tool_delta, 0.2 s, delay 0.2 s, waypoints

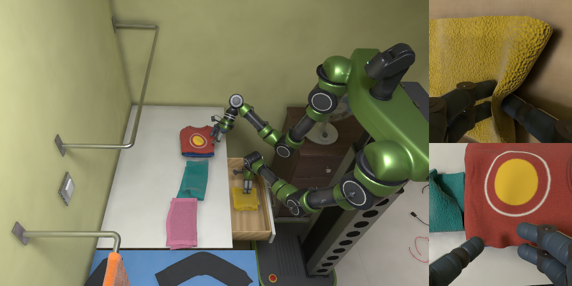R 53 1173 1118, -47 88 -1, -2 0 100, 32, tips 0 -25 145, 12 24 146, -12 24 146. L 239 1384 927, -3 91 -41, -2 41 91, 4, tips 0 9 143, 12 -13 146, -12 -12 146. Base. Camera 2075, 3 73 68, 100 -5 0

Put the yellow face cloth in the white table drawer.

R501499500500500499501t500500500i500501500m500501500 L500501498499500501531t500521502i500485500m500484500 B500500500
